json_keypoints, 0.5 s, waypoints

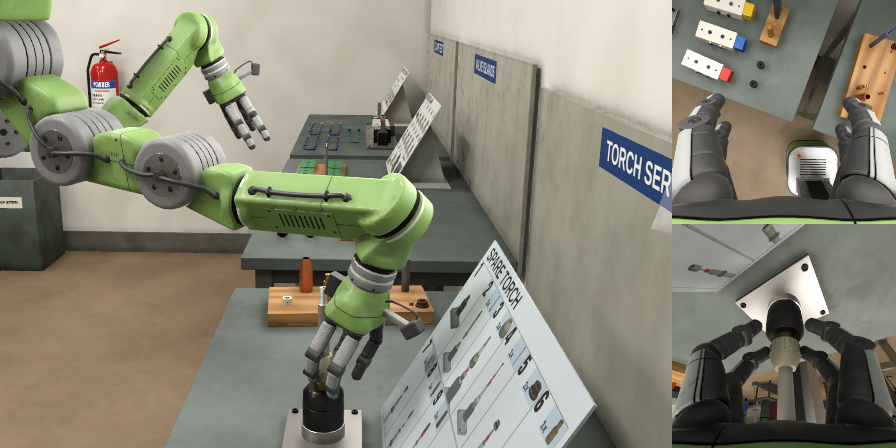R 480 -522 888, -21 24 -95, -75 -66 0, 47, tips 18 -31 146, 18 31 147, -18 25 146, -18 -23 146. L 536 272 1096, 46 0 -89, 0 -100 0, 126, tips 18 74 147, 18 -74 147, -18 -74 147, -18 74 147. Base. Camera 177 -1447 1363, 30 92 -26, 95 -31 1
{"right": {"points": [506.0, -551.1, 1002.0, 505.4, -499.9, 888.5, 455.3, -544.1, 888.5], "thumb": [18.4, -31.4, 146.5], "index": [18.4, 31.5, 147.0], "middle": [-18.4, 25.0, 146.5], "ring": [-18.4, -23.2, 146.4]}, "left": {"points": [480.5, 272.2, 1202.1, 535.3, 199.2, 1095.3, 535.9, 345.3, 1095.8], "thumb": [18.4, 74.0, 146.6], "index": [18.4, -74.0, 146.6], "middle": [-18.4, -74.1, 146.5], "ring": [-18.4, 74.0, 146.6]}, "base": [0.0, 0.0, 0.000]}

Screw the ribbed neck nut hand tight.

{"right": {"points": [459.7, -564.7, 1001.7, 497.9, -530.9, 888.1, 432.1, -521.6, 888.2], "thumb": [18.4, -31.2, 146.5], "index": [18.4, 31.1, 146.9], "middle": [-18.4, 8.8, 141.6], "ring": [-18.4, -7.8, 141.4]}, "left": {"points": [480.0, 272.5, 1202.1, 535.0, 199.4, 1095.5, 535.6, 345.5, 1095.8], "index": [18.4, -74.1, 146.5], "ring": [-18.4, 74.1, 146.5]}, "base": [-0.1, 0.1, 0.000]}
